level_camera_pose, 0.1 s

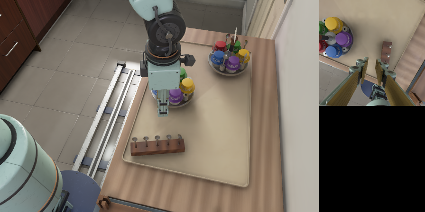R 10 685 485, 0 100 2, 6 2 -100, 25. Camera 1684, 0 81 58, 100 0 0
R502671371500600502506502400025

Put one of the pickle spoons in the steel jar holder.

R500676360500600500508500400025
